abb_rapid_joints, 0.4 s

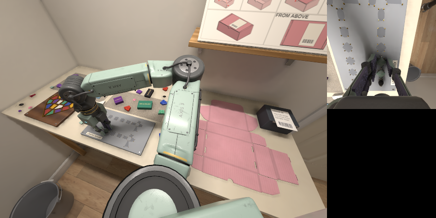R joints 32 107 -87 122 -74 84 29, 574 206 813, 0 0 -100, -87 50 0, 27. Torso joints 564. Base. Head -11 49. Camera 233 -15 1291, 65 -13 -75, -20 -98 0
MoveAbsJ [32.0,106.7,-86.8,122.0,-74.3,83.8,29.4], vmax, fine, tool0;
g_MoveTo 26.9;
Set_torso [564.0];
Set_base [0.0,0.0,0.0];
Set_head [-11.3,48.5];

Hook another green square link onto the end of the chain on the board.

MoveAbsJ [32.2,107.1,-86.1,121.8,-73.7,84.2,29.2], vmax, fine, tool0;
g_MoveTo 37.6;
